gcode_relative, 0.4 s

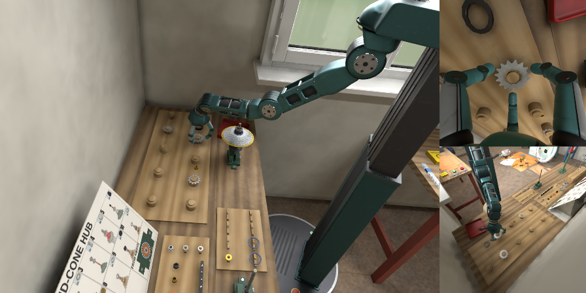R 624 -4 45, 0 0 -100, -84 54 0, 73, tips 0 -45 152, 38 22 153, -38 22 153. Base. Camera 148 937 914, 27 -70 -66, -89 -44 11

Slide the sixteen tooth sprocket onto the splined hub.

G91 G1 X0.0 Y-0.1 Z-0.7 A0.0 B0.0 C0.0 S61.2
M100 (thumb) 0.0 8.3 0.0
M100 (index) -7.2 -4.3 -0.1
M100 (middle) 7.3 -4.3 -0.1
